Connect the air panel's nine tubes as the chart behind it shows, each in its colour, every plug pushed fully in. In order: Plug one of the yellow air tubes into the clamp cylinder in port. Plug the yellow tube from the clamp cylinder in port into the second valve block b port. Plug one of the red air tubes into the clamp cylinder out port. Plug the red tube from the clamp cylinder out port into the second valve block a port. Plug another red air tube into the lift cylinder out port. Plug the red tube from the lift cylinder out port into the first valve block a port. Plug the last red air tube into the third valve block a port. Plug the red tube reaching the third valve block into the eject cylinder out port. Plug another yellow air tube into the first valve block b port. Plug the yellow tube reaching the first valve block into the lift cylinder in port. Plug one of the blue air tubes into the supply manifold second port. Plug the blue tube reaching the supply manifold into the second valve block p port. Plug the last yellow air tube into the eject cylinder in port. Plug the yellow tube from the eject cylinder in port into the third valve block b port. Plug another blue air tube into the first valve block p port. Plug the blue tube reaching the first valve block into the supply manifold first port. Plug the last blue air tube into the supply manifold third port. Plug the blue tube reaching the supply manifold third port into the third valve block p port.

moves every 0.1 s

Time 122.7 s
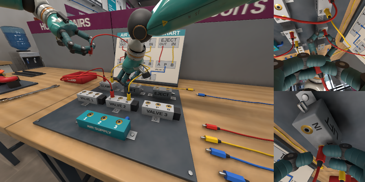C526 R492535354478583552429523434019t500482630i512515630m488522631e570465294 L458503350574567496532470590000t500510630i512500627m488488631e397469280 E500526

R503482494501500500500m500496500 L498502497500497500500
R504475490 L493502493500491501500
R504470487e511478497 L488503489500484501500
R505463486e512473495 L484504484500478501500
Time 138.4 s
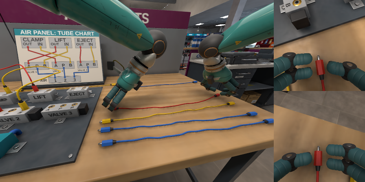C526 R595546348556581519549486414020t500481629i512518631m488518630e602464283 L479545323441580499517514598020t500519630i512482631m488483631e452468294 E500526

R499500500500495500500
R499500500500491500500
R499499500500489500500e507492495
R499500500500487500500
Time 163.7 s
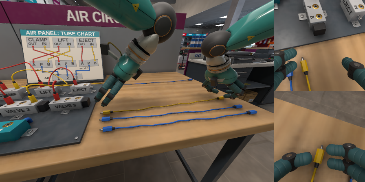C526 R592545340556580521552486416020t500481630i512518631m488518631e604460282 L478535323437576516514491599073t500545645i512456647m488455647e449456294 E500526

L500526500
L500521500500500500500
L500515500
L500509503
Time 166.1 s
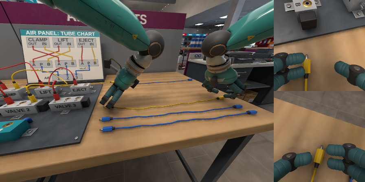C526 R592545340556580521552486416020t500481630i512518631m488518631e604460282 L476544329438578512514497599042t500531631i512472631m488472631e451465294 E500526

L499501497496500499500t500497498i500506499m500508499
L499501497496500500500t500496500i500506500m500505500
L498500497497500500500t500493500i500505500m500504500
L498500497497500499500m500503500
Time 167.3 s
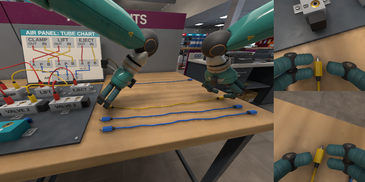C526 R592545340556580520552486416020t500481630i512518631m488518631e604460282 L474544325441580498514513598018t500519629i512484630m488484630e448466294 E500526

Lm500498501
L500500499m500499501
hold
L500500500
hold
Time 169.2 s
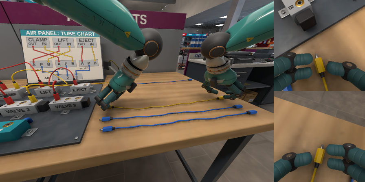C526 R592546340556581520552486416020t500481630i512518631m488518631e604461282 L476546325442580513540514591019t500519629i512483630m488482631e447464294 E500526

R500509500 L500508500
R501508500 L500508500
R500508500 L500507500
L500504500
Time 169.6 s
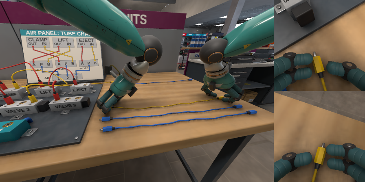C526 R592550340556580520552486416020t500481630i512518631m488519631e603463282 L476549325442580513540514591019t500519629i512483630m488482630e448466294 E500526

Rm500499500
hold
R499503500
Rt500504500i500496500m500496500 Lt500496500i500504500m500503501
R499502500t500505500i500495500m500495501 L501500500t500495500i500505500m500504501
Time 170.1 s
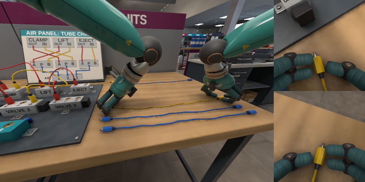C526 R592550340556580520552485416019t500482630i512517631m488518630e603463283 L475549325442580513540514591018t500518629i512483630m488482630e448466295 E500526

R498501500i500495500 L501499500
R498501501t500503500i500495500m500495501 Lt500497500i500505500m500504500
Rt500503500i500495500m500495500 Lt500497500i500505500m500505500
R499502501t500503500i500495500m500495500 L500501501t500497500i500505500m500505500
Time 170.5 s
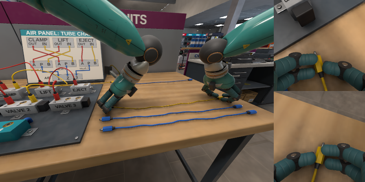C526 R592549340556580520552485416008t500487630i512510631m488514630e603463283 L476549325442581513540514591007t500512629i512490630m488487630e447466295 E500526

Rt500504500i500495500m500495500 Lt500497500i500505500m500504500
Rt500504500i500495500m500495500 Lt500501500i500505500m500500501
Rt500499499i500499499m500500501 L500501501t500498498i500502499m500502499
Rt500505495i500496497m500495497 L500500501t500491494i500505496m500507496
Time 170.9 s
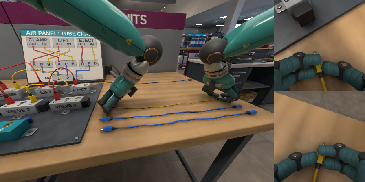C526 R592549340556580520552486416003t500489630i512506630m488513631e603463283 L476549325442581513540514591003t500512629i512495630m488487630e448466295 E500526

R500501501t500511491i500492494m500490494 Lt500486490i500509493m500512493
R500498500t500515489i500489492m500486492 L500498501t500485489i500509493m500514492
R500494500i500493496m500485492 L500495500t500488492i500504499m500514493
R499489500499500503500t500511493i500495498m500486493 L500492500t500492495i500501500m500512495
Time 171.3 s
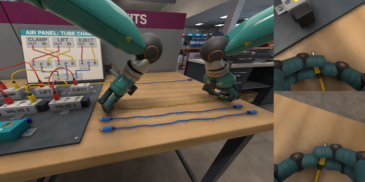C526 R592548340555581520552486416000t500491628i512500627m488514630e604462282 L476547325442581513540514591000t500509628i512500626m488487630e447465294 E500526

R498485499497500506500t500507496i500498500m500489495 L500491500500500499500t500495497i500499501m500510496
R496482499495499512500t500505498i500500501m500490496 L501489500499500495500
R494480499492499519500 L503488500497500491500
R492478498490499523500t500506496i500500499m500490495 L504486500496500487500t500493495i500501499m500511494e480486498
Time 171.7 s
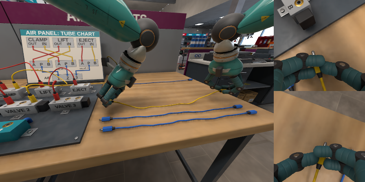C526 R589540340536592512555490417000t500491629i512500628m488513631e609457278 L477543325450586511541513590000t500509629i512499627m488487631e443462294 E500526

R489478499491499524500t500508494i500498498m500489494 L505485499495501484500t500491494i500503499m500512494e474486497
R483479501494502522500t500506496i500500499m500491495 L506483500495501483500t500490493i500503498m500513493
R475481503497507519500 L506485500495501482500t500494496i500501500m500510495
R467480506501512516500 L505484501496501482500i500499500
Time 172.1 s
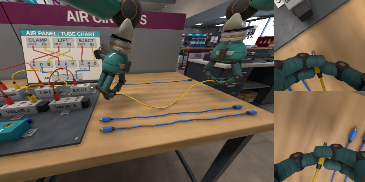C526 R579530340506600505551501414000t500491629i512501627m488513631e613455274 L480536324474597505545507589000t500509629i512500627m488487631e431457293 E500526

R460480507505515513500 L502483502496501482500
R456481507506516512500 L495482505496501483500t500494497
R456481508506517512500 L488480509497500484500t500493495i500501499m500511494
R455482508506517512500t500507496i500498499m500489494e491492506 L483478513498500484500t500491494i500503499m500512493
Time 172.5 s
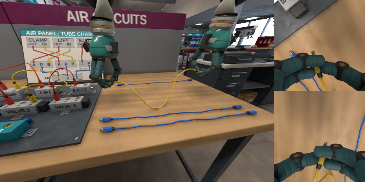C526 R560522344490599514527516405000t500491629i512501627m488513631e611453276 L478528327499600500547500588000t500509629i512499627m488487631e417456289 E500526

R455482508506517511500t500509494i500497498m500488493 L479478514499500485500t500490494m500513493
R456481507506517511500t500508495i500497499 L477478515499499485500
R456480508506517512500t500505497i500499500m500491495 L478477515499499485500t500494497i500501500m500511495
R456482508506517512500 L478477515499500485500
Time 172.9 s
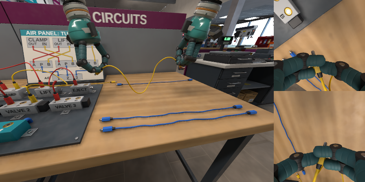C526 R540513347479594526498526404000t500491629i512500628m488513631e606450279 L469517334522598499545491589000t500509629i512500628m488488631e403456283 E500526

R455482508506517512500 L477477516499500484500
R455481507506517512500t500507496i500499499m500489494 L478478516499500484500
R456481507506517511500t500509494i500497498m500488493 L478478515499500485500
R456481507506517511500t500510494e478490509 L478478515499499485500
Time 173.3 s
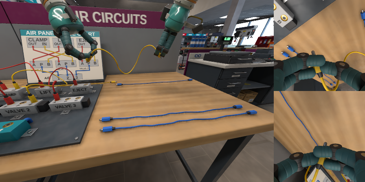C526 R520505351472587541469532410000t500491629i512500627m488513631e599447283 L460507340544590497542482589000t500509630i512500628m488488631e395457278 E500526

R455481508506517512500t500509495m500487493e475490510 L478478515500499485500
R455481508506517512500t500506497i500499500m500489494 L477478515500500485500
R456482507506517512500 L478479514499500485500
R456481507506517512500 L479479515499500486500
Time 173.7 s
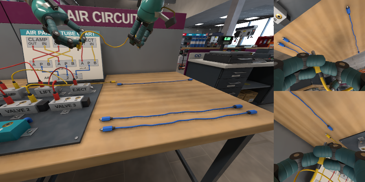C526 R500496354470578555442531425000t500491630i512500628m488512631e587444287 L450497347564577496536474590000t500510630i512500628m488488631e393460277 E500526

R458483507506516511500t500508496i500498499m500489494 L481480514499500487500
R467486506505513508500t500509495i500497498m500488493 L485485511499500489500
R478490504503509506500 L489490507500499492500
R490496501t500507496i500499499m500489494 L495495504
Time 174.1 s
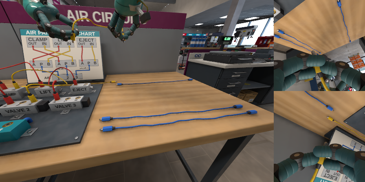C526 R488491356472571564427527438000t500491630i512500628m488512631e574443290 L444491351574567496532470590000t500510630i512500628m488488631e396461279 E500526

R497498500501501501500t500506496 L499498501500500499500
hold
hold
R500501500
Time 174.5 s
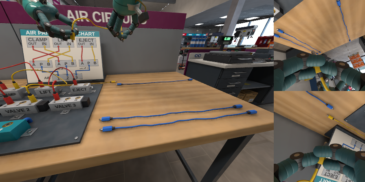C526 R487490356472571565427528438000t500491630i512500628m488512631e573443290 L444491351574567496532470590000t500510630i512500628m488488631e396461279 E500526

hold
hold
B501500502
B503500511
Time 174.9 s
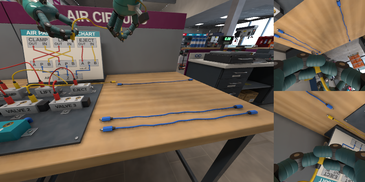C526 R487490356472571565427528438000t500491630i512500628m488512631e574443290 L444491351574567496532470590000t500510630i512500628m488488631e396461280 E500526

B506500526
B510500540
B514500552
B516500562
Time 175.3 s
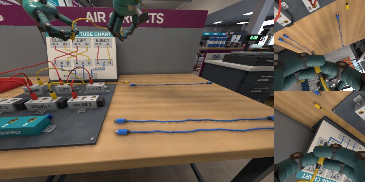C526 R487490356472571565427528438000t500491630i512500628m488512631e575443288 L444491351574567496532470590000t500510630i512500628m488488631e398461281 E500526

B518500568
Rt500508495i500497498m500488493 B518500571
Rt500510494i500496497m500487492 B518500570
B517500566
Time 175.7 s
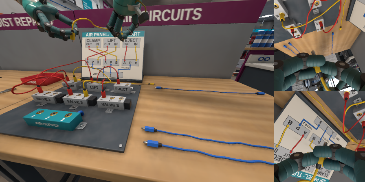C526 R487490356472571565427528438000t500491630i512500628m488512631e575443287 L444491351574567496532470590000t500510630i512500628m488488631e398461281 E500526

Rt500506496i500499499m500489493 B515500559
Lm500511493 B513500550
B509500537
B506500523
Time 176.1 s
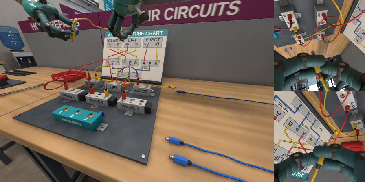C526 R487491356472571565427528438000t500490630i512500628m488512631e573443290 L444491351575567496532470590000t500510630i512500628m488488631e396461279 E500526

Lt500492495i500502499m500512493
Lt500490494i500503498m500514492
Lt500489493i500504497m500514491
Lt500493496i500501499m500512493
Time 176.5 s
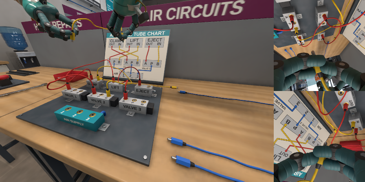C526 R487490356472571565427528438000t500490630i512500628m488512631e573443290 L444491351574567496532470590000t500509630i512500627m488488631e396461279 E500526

Lt500494496i500500499m500511493
hold
hold
R500501500 L501501500t500493496m500512493
R498507500 L503507501t500491495i500502499m500513492
